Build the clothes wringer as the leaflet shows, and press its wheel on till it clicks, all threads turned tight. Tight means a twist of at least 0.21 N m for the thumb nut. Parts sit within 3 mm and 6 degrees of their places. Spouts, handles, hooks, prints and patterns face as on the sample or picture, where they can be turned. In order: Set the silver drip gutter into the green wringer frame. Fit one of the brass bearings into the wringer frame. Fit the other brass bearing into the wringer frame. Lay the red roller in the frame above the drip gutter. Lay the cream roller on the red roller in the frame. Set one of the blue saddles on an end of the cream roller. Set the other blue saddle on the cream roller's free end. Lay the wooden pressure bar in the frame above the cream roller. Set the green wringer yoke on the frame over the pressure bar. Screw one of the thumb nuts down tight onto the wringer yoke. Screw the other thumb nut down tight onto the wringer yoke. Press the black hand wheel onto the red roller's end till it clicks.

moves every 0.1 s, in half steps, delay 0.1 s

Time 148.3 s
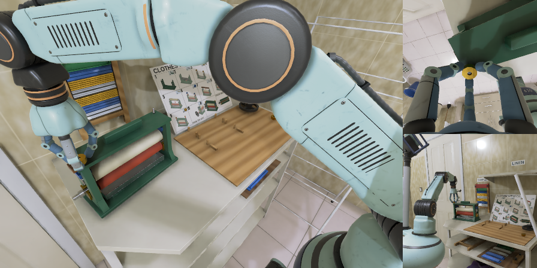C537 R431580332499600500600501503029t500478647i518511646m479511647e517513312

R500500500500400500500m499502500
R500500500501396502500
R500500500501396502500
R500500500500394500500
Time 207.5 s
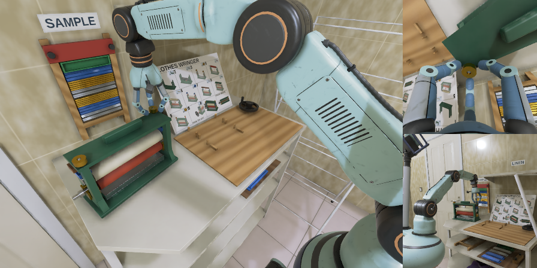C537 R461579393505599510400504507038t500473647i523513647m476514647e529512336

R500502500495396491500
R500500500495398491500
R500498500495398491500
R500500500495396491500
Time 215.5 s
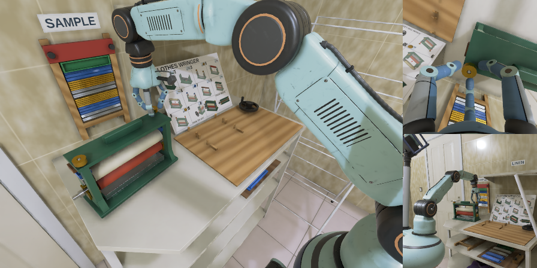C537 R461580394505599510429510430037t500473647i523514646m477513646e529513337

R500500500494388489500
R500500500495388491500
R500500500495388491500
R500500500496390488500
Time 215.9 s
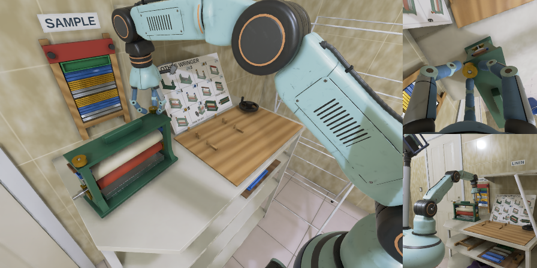C537 R461580394505599509505509401037t500473647i523514646m477513646e529513337

R500500500497398490500
R500500500498434494500
hold
hold
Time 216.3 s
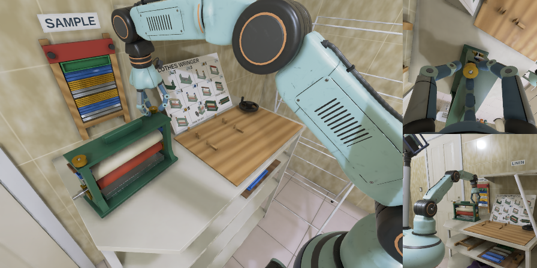C537 R461580394505599510568504427037t500473647i523514646m477513646e529513336

hold
R500500500500502500500t500505500i497498500m503498500
R500500500500504500500
R500500500500506500500t500505500i496498500
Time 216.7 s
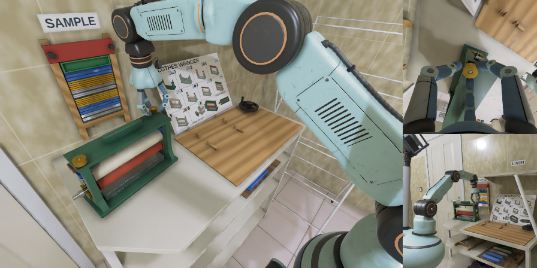C537 R461580394505599510568504427034t500476647i522513646m478513646e529513336

R500500500500506500500t500505500i496498500m503498500
R500500500498506501500t500505500i496498500
R500500500500512503500t500499500i501500500m503498501
R500502500503544503500t500499500m503498501
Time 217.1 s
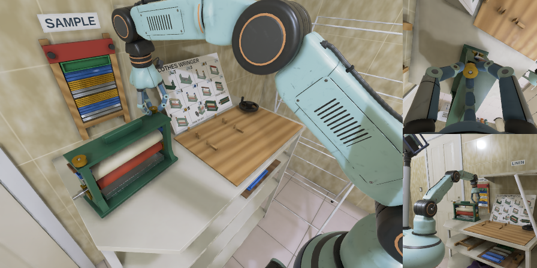C537 R461580394505599510564504423027t500480647i519512647m481511646e529513337

R500502500505578506500m504498500
R500500500505594509500t500510496i488494495m510495495
R500500500506600511500t500520491i477487488m520487487
R501500502505600509500t500528484i469482478m529482477
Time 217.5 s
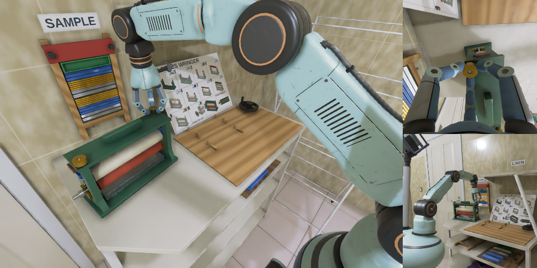C537 R461580393505599510512509401024t500480647i518510646m484510646e529513336

R502498499505600509500
R502498499505600509500
R502498499505598509500i471482480m529484479
R500498497506600511500m529485479
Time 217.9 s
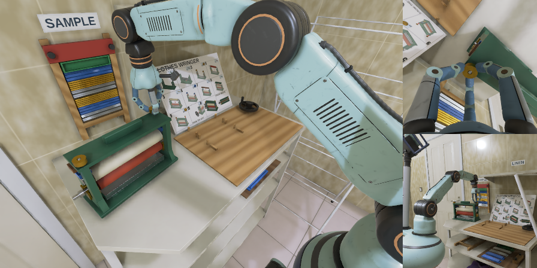C537 R461580394506599509440511420021t500481646i516510645m484509646e529513337

R500498497506596511500
R500498497505580509500
R499498498502562506500
R497498497502554506500
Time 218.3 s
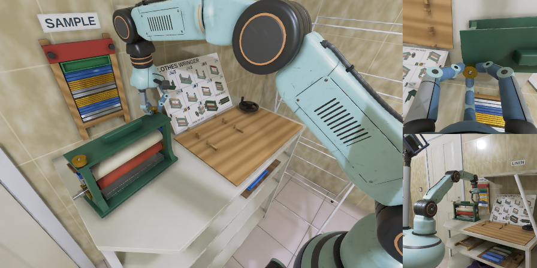C537 R462580394505599509404508473021t500482646i516511645m484509646e529513337

R497498497504552505500
R497498497504552505500
R497498497505552506500i473481480m531485477
R497498497505552506500
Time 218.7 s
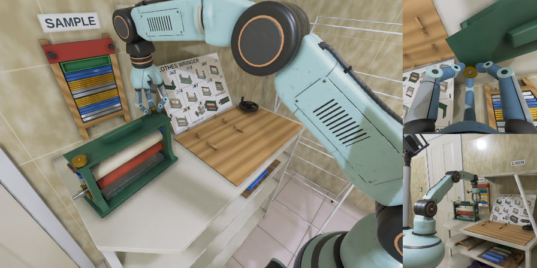C537 R462580394506599509401505512021t500482646i516511645m484509646e529514337

R497498497504550505500
R496498498504552505500
R496498498505552506500
R496498498505552506500
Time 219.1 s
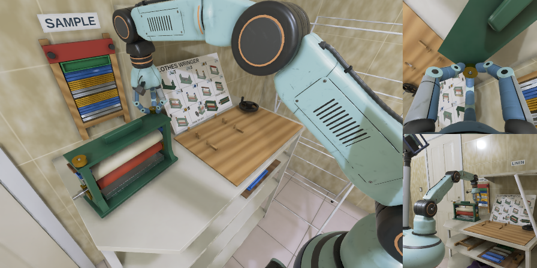C537 R462580394506599509413501549021t500482646i517511645m484509646e529513337

R496498498503552507500
R496498498503552507500
R496498498504552505500
R493498498504552505500
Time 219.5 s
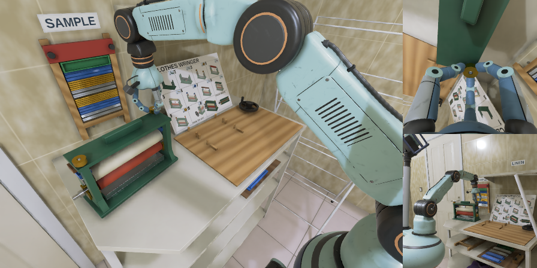C537 R462580394505599509438496578021t500482646i518510645m485511646e529513337

R493498498505552506500
R493498498505552506500
R493498498504550505500t499525486i469483479m527482478
R492498499504538505500
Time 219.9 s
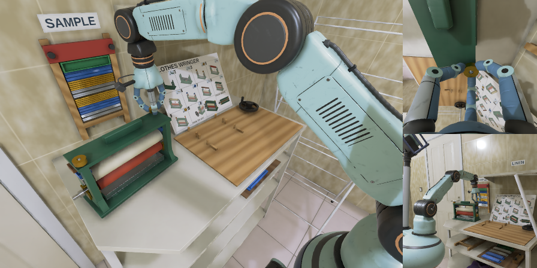C537 R463580394505599509472493596022t500482645i520508645m488512646e529513337

R492498499503526503500i467486479m525480479
R492498499503520503500
R490500500504518502500
R497502500500498500500i465487478m524479479
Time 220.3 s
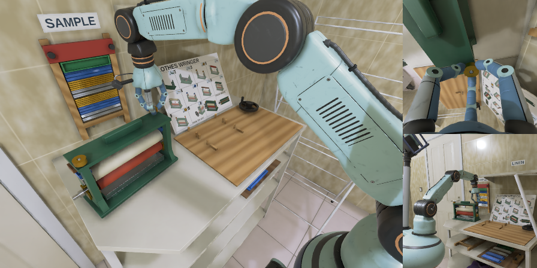C537 R463580393505599509491492599022t500482645i521508646m488512645e529512337

hold
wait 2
Rt500524487i465487478m523479480
hold
R497500500502506499500
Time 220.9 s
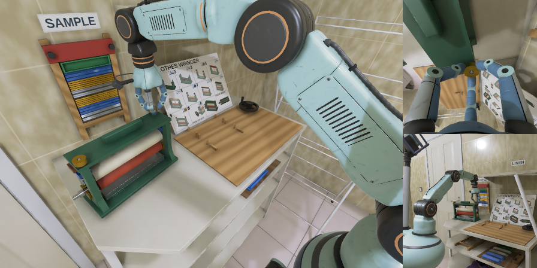C537 R463580393505600508488492599021t500483645i521509646m488512646e530512337

R497500500501514502500i464488477m523478479
R497502500501512502500
hold
hold
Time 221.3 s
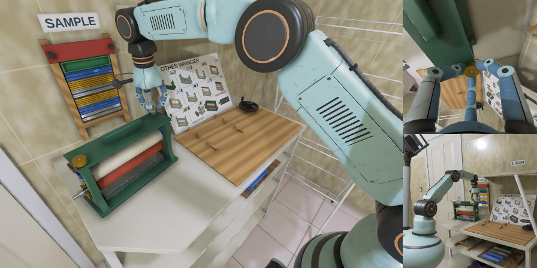C537 R463580393505600508494492600021t500483645i521509646m488512645e530512337

Ri463489477m522477480
hold
hold
R498500501500500500500t501523487i462490477
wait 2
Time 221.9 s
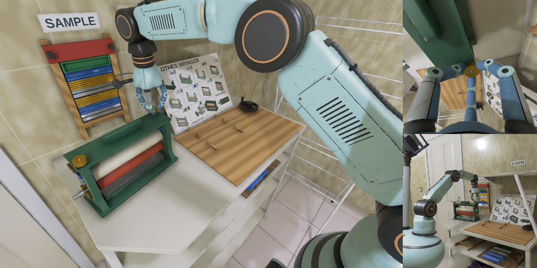C537 R463580393505600508494492600021t500483645i521509646m488511645e530512337

hold
R500500500500500500500t501523487i462491476m521476479
hold
hold
hold
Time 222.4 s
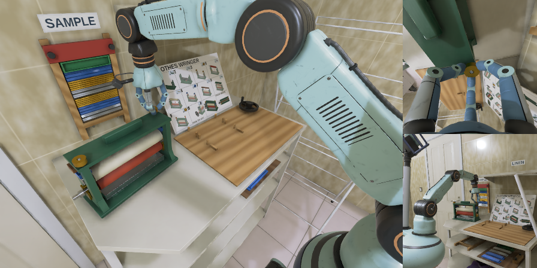C537 R463580393504600508492493599021t500483645i520510646m487511645e530512337

R498500501502498499500t501519490i467490481m520483484
R497500503503496497500t500507497i487496495m507492495
R498500501502494499500t500499500i501500500m500501500
R498498501499490498500t500497500i502502500m498502500
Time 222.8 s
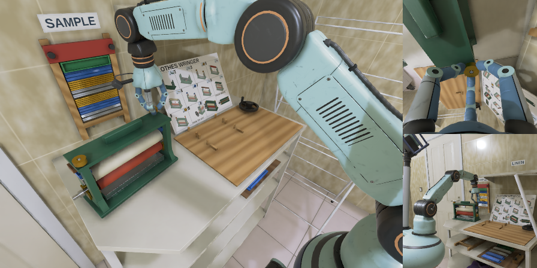C537 R463580393505599509489492599023t500482646i521510646m486511646e530512337

R497488500t500496500i504503500m496502500
R499476498502500499500t500486500i510508500m486507500
R503468495t500485500i509506500m486506500
R510470490500502500500t500490500i504504500m490504500
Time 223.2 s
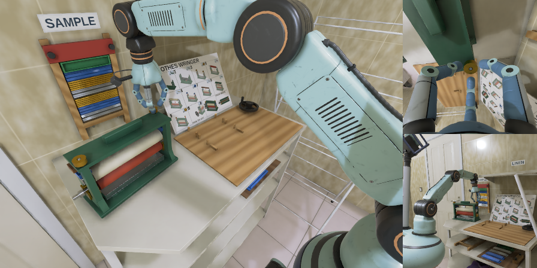C537 R462576393505599509486492599042t500472646i528515646m478515646e529512337

R521484481t500497500i500501500
R534500472500504500500
R553510473500508500500
R566518483500512500500
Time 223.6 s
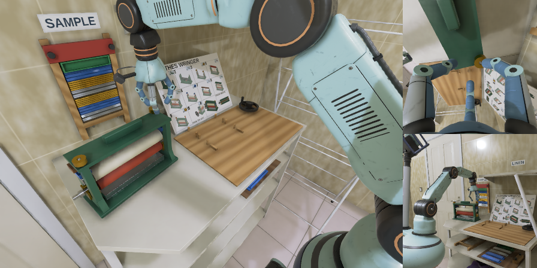C537 R468574389505599509488492599052t500466646i530517646m471518646e534505333

R575524504500524503500
R581526525498536504500
R585524545499546506500
R583522559501548504500
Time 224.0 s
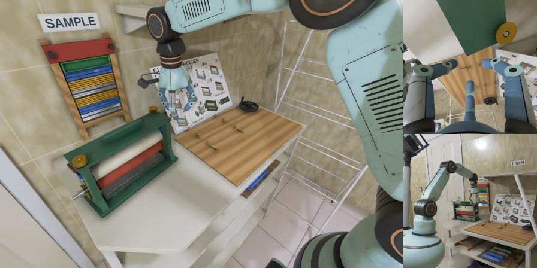C537 R485579391504600507509492599052t500466646i530517646m471518646e545495330

R579522567500550503500
R576522572500552503500
R573520575500552503500
R571520576500552503500
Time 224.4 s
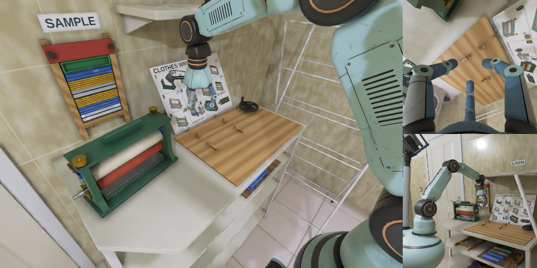C537 R502584405504600506546493588052t500466646i530517646m471518646e551495336

R567522577500552503500
R565524578501554504500
R564526580501558504500
R564528580500560503500
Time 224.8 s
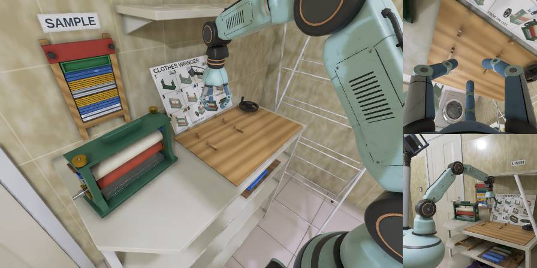C537 R517589422502600504578496563052t500466646i530517646m471518646e555499345

R561532579500562503500
R557536580500562503500
R553542578498562501500
R547544575498558501500
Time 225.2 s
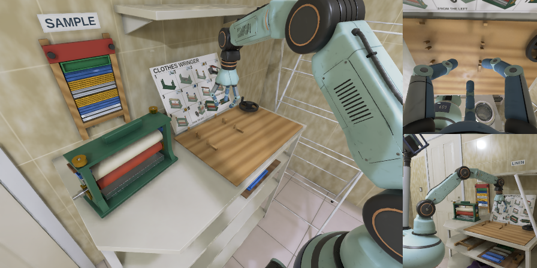C537 R530596439501600501598499520052t500466646i530517646m471518646e559510358

R540542566501546502500
R534536555501532502500
R524530542500520500500
R517522530500510500500
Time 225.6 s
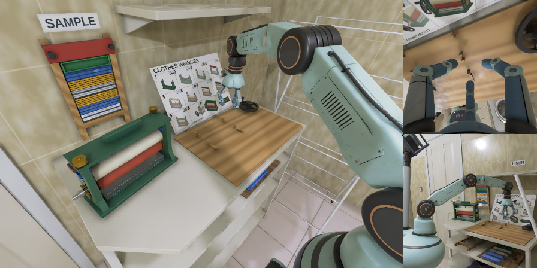C537 R539605453500600500599500489052t500466646i530517646m471518646e562524369

R507512515
hold
R500500500
hold
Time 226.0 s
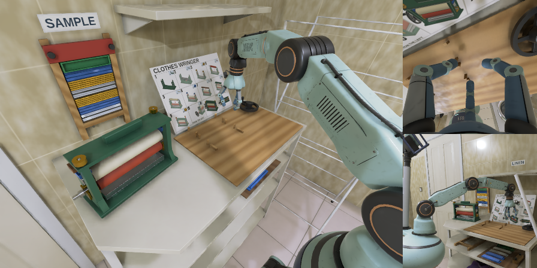C537 R540607456500600500599500486052t500466646i530517646m471518646e563530373

hold
B500497500
B500491500
B500485500
B501479500
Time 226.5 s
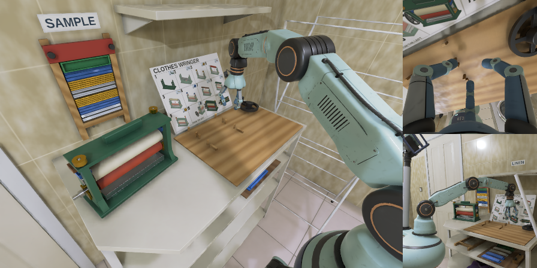C537 R542607457501600500599499486052t500466646i530517646m471518646e564530374

B501474500
B501470500
B501467500
B501465500
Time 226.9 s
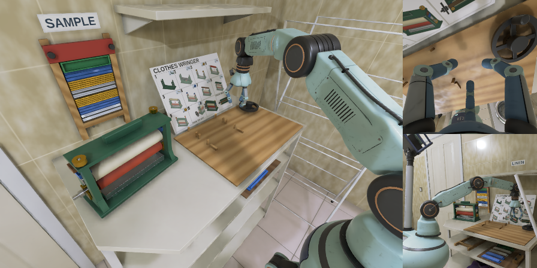C537 R550607465501600500599499486052t500466646i530517646m471518646e572530381

B501465500
B501466500
B501468500
B500471500
